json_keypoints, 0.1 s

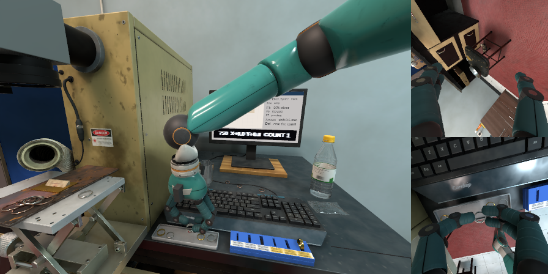R 470 -221 782, 2 -9 -100, -84 -54 3, 13, tips 0 -16 129, 12 12 129, -12 16 131. L 94 322 613, 82 -8 -57, -41 60 -68, 126, tips 0 75 145, 12 -74 147, -12 -74 147. Base. Head -36 12. Camera 183 -55 1072, 79 -58 -21, -59 -81 0
{"right": {"points": [468.1, -211.2, 901.4, 483.9, -212.5, 781.3, 456.3, -230.4, 782.4], "thumb": [0.0, -16.0, 129.0], "index": [11.5, 11.6, 129.3], "middle": [-11.5, 16.5, 131.0]}, "left": {"points": [-4.1, 331.0, 681.0, 63.9, 365.9, 563.2, 124.5, 277.6, 662.6], "thumb": [0.0, 75.1, 145.5], "index": [11.5, -74.0, 146.6], "middle": [-11.5, -74.0, 146.6]}, "base": [0.0, 0.0, 0.000], "head": [-0.629, 0.208]}

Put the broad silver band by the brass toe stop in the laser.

{"right": {"points": [465.7, -209.4, 905.1, 476.9, -214.7, 785.3, 460.3, -225.8, 785.9], "thumb": [0.0, -13.2, 127.2], "index": [11.5, 12.3, 129.3], "middle": [-11.5, 11.4, 128.9]}, "left": {"points": [-4.0, 331.0, 681.1, 64.0, 365.9, 563.2, 124.6, 277.6, 662.6]}, "base": [0.0, 0.1, 0.000]}
